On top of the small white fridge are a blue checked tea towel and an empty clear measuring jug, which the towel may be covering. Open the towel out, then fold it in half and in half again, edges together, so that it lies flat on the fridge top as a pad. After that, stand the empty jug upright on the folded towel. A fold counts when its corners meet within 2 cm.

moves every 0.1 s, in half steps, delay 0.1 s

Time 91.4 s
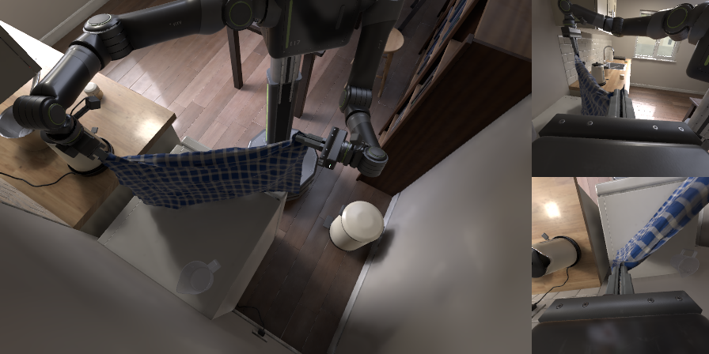C567 R391670340504600509583501444003e401629407 L526670357409506541541500591002e581688405

hold
R503496509
R507496509 L503498505
R509496509 L506498503
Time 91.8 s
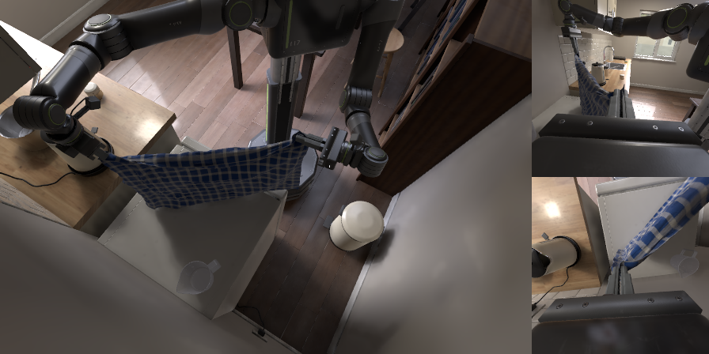C567 R391670340504600509583502444003e401628408 L526670357409506541541500591002e581688405

hold
hold
L501498504
hold
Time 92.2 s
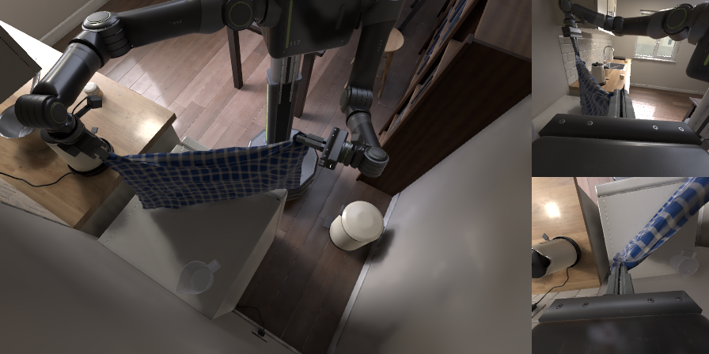C567 R392670341504600509583502445003e401628408 L527670357409506541541500591002e582688405

hold
hold
hold
hold
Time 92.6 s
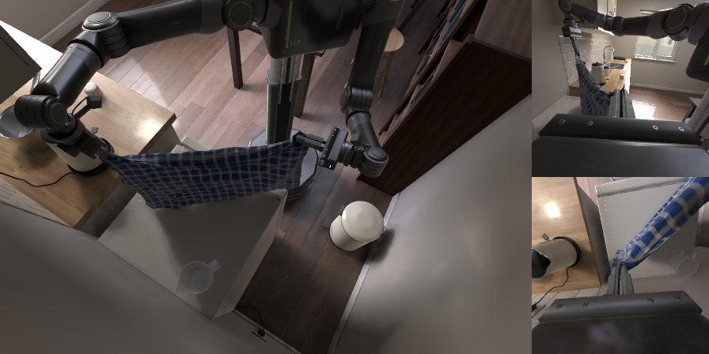C567 R392670341504600509583501445003e401628408 L526670357409506541541500591002e582688405

hold
hold
hold
hold
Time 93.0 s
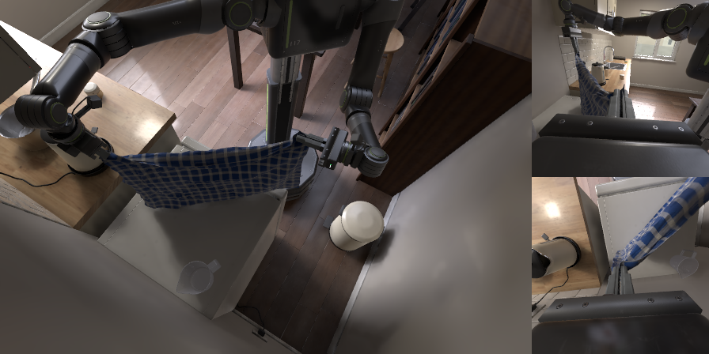C567 R392670341504600509583502445003e401628408 L527670357409506541541500591002e582688405

hold
hold
hold
hold
